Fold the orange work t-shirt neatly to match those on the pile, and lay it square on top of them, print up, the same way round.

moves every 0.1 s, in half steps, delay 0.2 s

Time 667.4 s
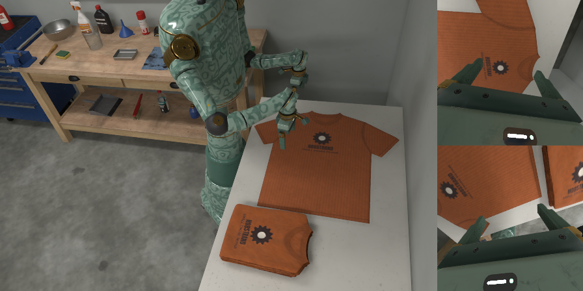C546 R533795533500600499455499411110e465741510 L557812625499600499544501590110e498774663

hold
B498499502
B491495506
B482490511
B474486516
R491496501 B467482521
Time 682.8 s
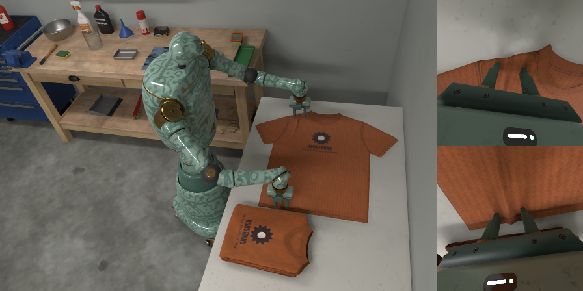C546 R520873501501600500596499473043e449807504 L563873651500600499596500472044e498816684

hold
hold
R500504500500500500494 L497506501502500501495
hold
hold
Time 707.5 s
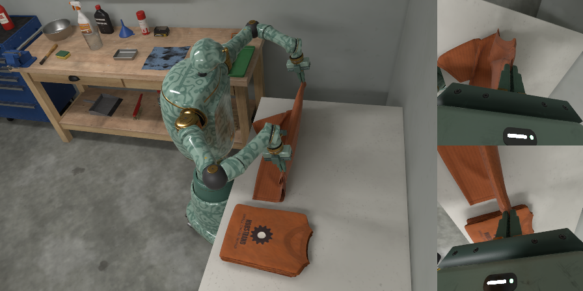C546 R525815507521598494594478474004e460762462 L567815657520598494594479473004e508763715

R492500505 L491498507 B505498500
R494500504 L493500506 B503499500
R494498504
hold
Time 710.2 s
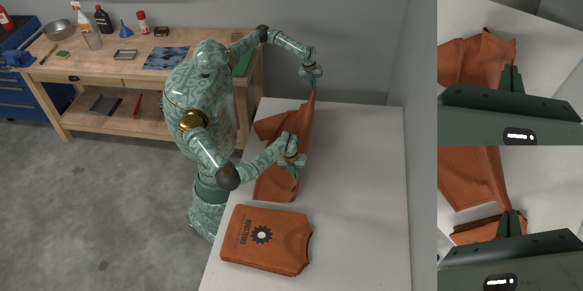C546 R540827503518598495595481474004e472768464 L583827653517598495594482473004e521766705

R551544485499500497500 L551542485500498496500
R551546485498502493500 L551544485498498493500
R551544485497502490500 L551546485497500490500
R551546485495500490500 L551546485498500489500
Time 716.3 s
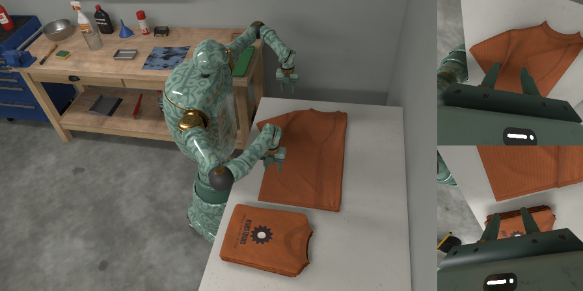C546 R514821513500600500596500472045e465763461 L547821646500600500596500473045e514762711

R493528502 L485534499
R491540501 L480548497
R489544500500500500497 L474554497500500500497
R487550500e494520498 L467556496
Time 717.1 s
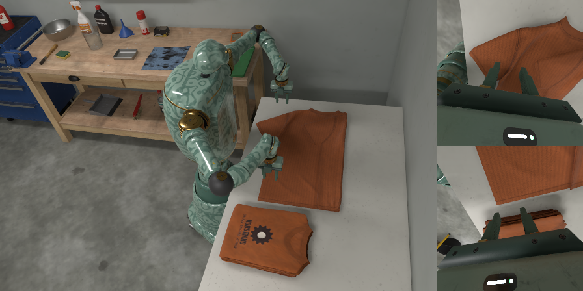C546 R511837514500600500596500472042e464770460 L538839644500600500596500473042e514768711

R483556500 L447556493
R481554499 L441550493
R480552501 L436544493e505518493
R480548501 L434538493498500499500
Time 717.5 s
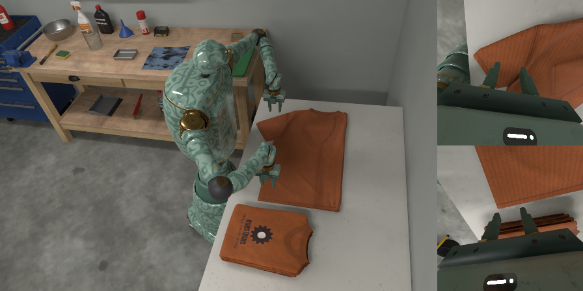C546 R507849513500600500596500472042e462776460 L527852643500600501596500473042e514773711

R482546502 L438536494
R485544501 L446538495
R489544500 L455538496
R491542501 L467536496
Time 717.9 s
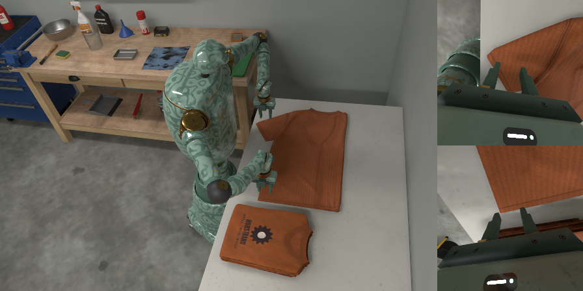C546 R503860514500600500596500472042e460782460 L513861642500600500596500473042e515778709

R493536502 L475534497
R496520499 L485520499
hold
hold
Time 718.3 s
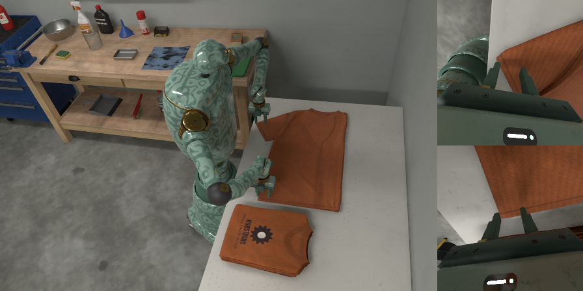C546 R502868514500600500596500472042e460787462 L507868641500600500596500473042e516784707

hold
hold
L500500500
L502502501
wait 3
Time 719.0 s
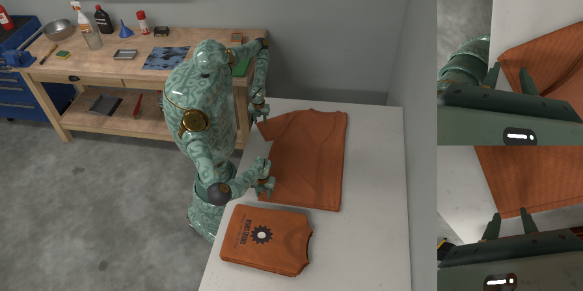C546 R502869514500600500596500472042e460787462 L507869641500600500596500472042e516784706

R500502500 L501502503
R500506500 L502506505
R499508502 L502510507
R499510502 L502510507
R500510500 L502510505
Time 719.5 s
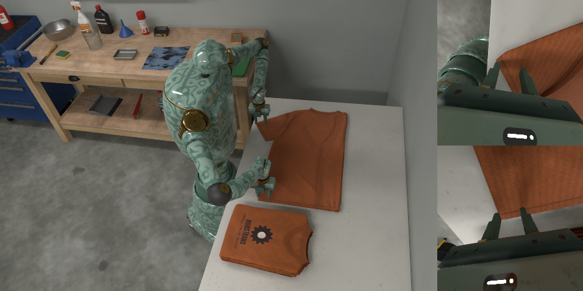C546 R502869514500600500596500472042e460787462 L507870642500600500596500472042e516784707

R500506500 L502508505
R500502500
hold
hold
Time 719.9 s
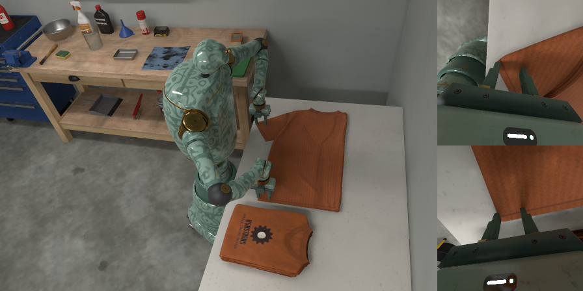C546 R502871514500600500596500472042e460788462 L508872643500600500596500472042e515785707

R500504500 L500502500
R500506500 L500506500
hold
hold
R497500501501500498497 L498498499500500500497
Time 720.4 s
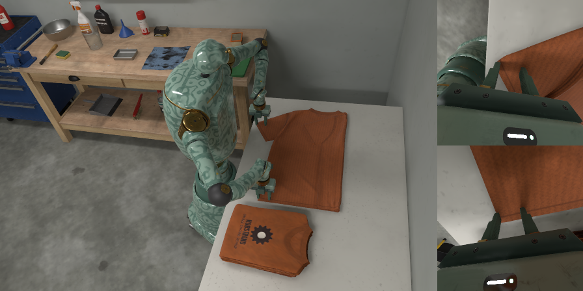C546 R502872514500600500596500472042e460789462 L508873643500600500596500473042e515785707

hold
hold
L500500500
R500498500
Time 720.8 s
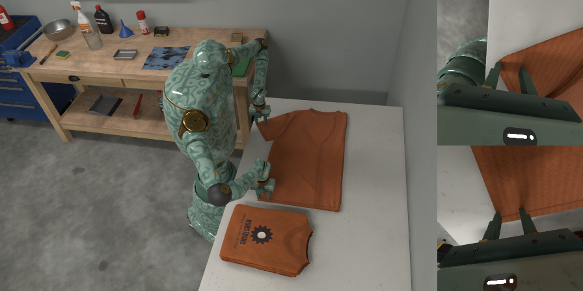C546 R502872514500600500596500472039e460789462 L508873643500600500596500473039e515785707

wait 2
R500502500 L500502500
R500504500 L500504500
R500504500
L499502502
hold
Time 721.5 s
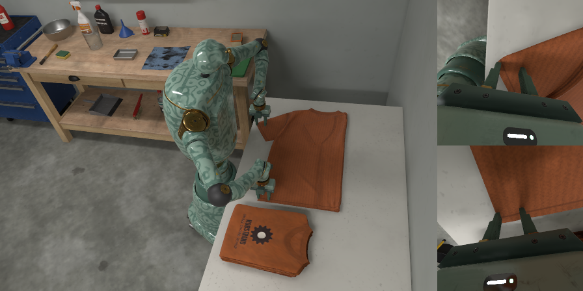C546 R502873514500600500596500472039e460789462 L508873643500600500596500473039e515785707

hold
R500504500 L500504500
R500506500 L500506500
hold
L500506500
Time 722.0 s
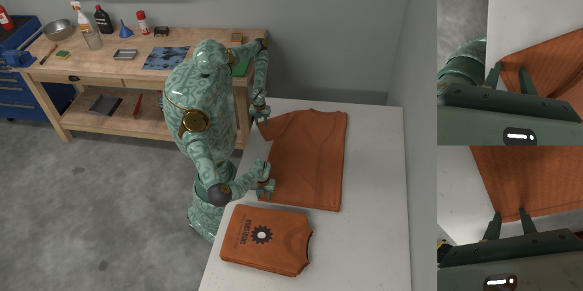C546 R502873514501600500596499472039e460789462 L508873643500600500596500472039e515785707

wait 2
R500506500501500503496 L500506500500500500496
R503506499501500503490 L500506500500500500490
R504506500500500500495 L500506500500500500496
R503506497500500500497 L500506500500500500497
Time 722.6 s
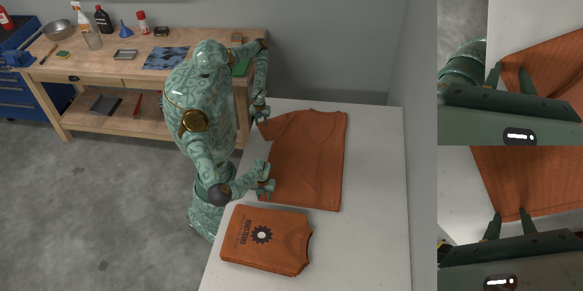C546 R502873514500600500596500472035e460789462 L508873643500600500596500472035e515785707

R503506497
R503506497500500500496 L502506501500500500495
R505506498
R504506500499500502496 L502506501500500500496
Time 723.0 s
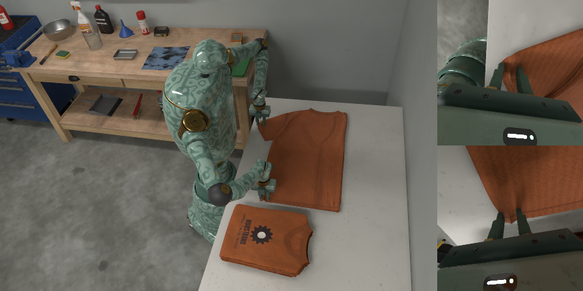C546 R503873513500600500596500473025e460789462 L508873643500600500596500472027e515785707

R505506498
R503506497502500501495 L502506501500500500495
R503506497
R503506499500500500497 L500506500501500498496
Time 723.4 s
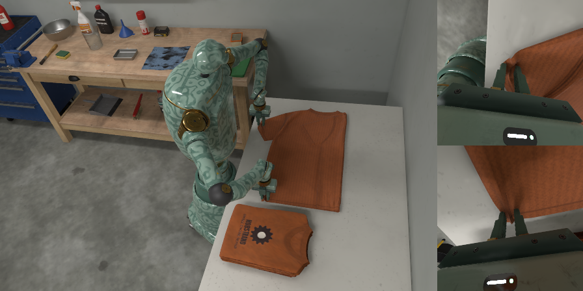C546 R504873513500600500596500473017e461789463 L508873643500600500596500472018e515785707

R505506498
R503506497500500500497 L500506500500500500497
R503506497
R503506497 L502506501500500500495
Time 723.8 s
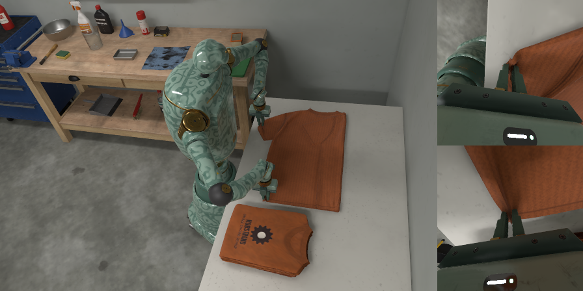C546 R504873513500600500596500473010e461789463 L508873643501600500596499472009e515785707

R505506498
hold
R503506499
hold
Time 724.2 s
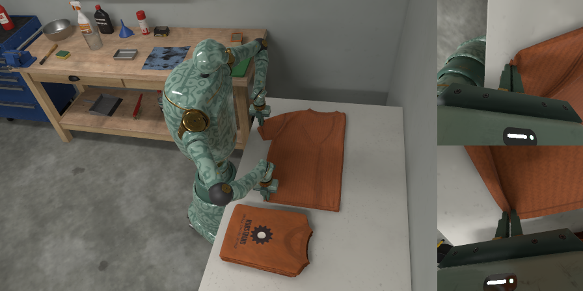C546 R505873513501600500596500473005e461789463 L508873643500600500596500472002e515785707

hold
R503498499 L504494500
R503492499 L509482499
R503486499 L512472496
R503482499 L514466497
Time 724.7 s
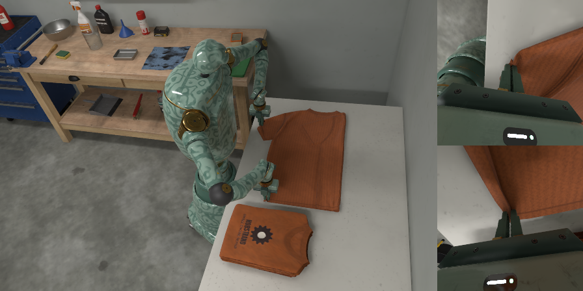C546 R506873513500600500596500473005e462789463 L508873643500600500596500472002e515785707

R505482498 L517464496
R505484498 L522464493
R505486498 L527464491
R507488498 L531462490
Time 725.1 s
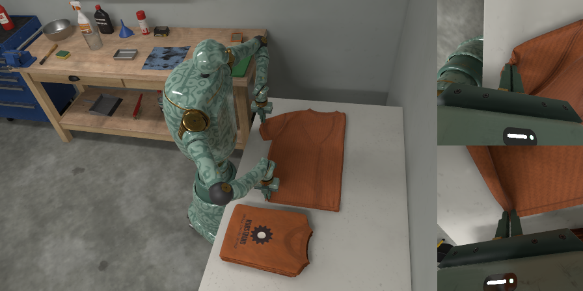C546 R507869512501600500596500473005e462787462 L511866642500600500596500472002e515782708

R507488498 L536462490
R507488498 L540462489
R510488497 L543462488502500501500e519472490
R510488497 L545462487e519474488
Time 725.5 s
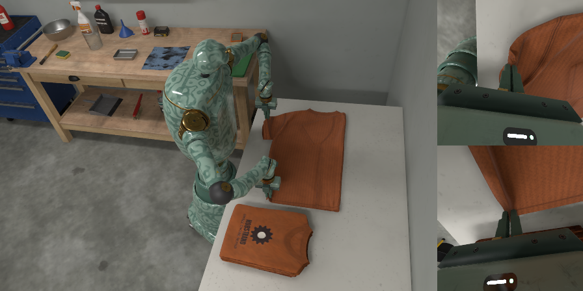C546 R508867512500600500596500473005e462786462 L518858640500600499596500472002e516778708

R510490497 L545462487
R510488497 L543462488
R512486496 L542462490
R512488496 L541462487
